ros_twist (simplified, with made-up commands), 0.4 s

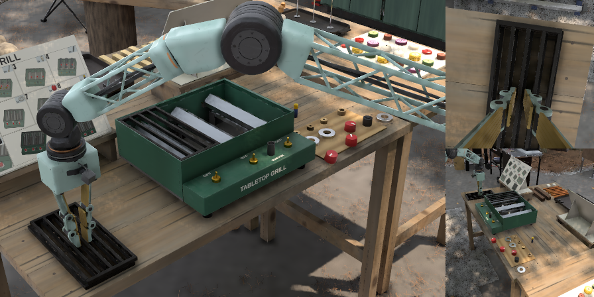R 812 691 35, 0 0 -100, 1 100 0, 19. Base. Camera -402 1243 1043, 66 -55 -51, -65 -76 -2

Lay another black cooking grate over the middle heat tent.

twist: {linear: {x: 0.000, y: 0.000, z: -0.002}, angular: {x: 0.01, y: -0.01, z: 0.00}}
gripper: {position: 0.002}
cmd_vel: {linear: {x: 0.000, y: 0.000}, angular: {z: 0.000}}
